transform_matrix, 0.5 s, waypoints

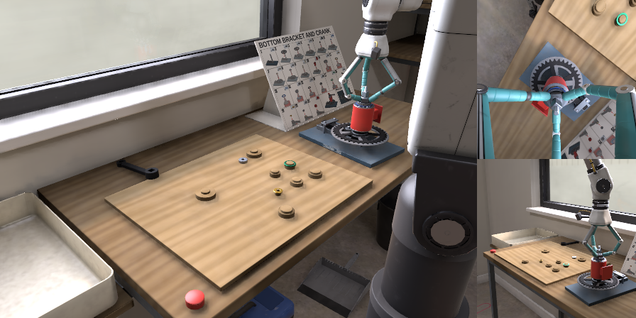R 158 -696 128, 0 0 -100, 95 -32 0, 25, tips 0 -19 167, 16 9 167, -17 9 167. Base. Camera 72 459 532, 33 -82 -46, -93 -38 0
matrix: 0.320 0.947 0.003 0.158 0.947 -0.320 0.000 -0.696 0.001 0.003 -1.000 0.128; gripper: 0.025; thumb: 0.000 -0.019 0.167; index: 0.016 0.009 0.167; middle: -0.017 0.009 0.167
base: 0.000 0.000 0.000

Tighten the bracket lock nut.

matrix: -0.324 0.946 -0.001 0.158 0.946 0.324 0.002 -0.696 0.002 0.000 -1.000 0.128; gripper: 0.034; thumb: 0.000 -0.025 0.167; index: 0.021 0.012 0.167; middle: -0.022 0.013 0.168
